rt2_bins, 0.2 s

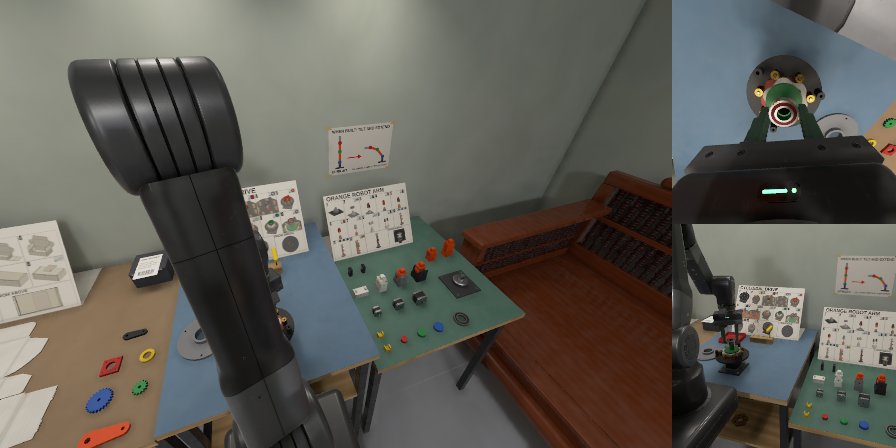R 375 8 142, 0 0 -100, -42 91 0, 41. Base. Camera -87 -29 740, 77 -27 -58, -33 -94 0

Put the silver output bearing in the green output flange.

0 128 128 124 128 128 128 183 128 128 128
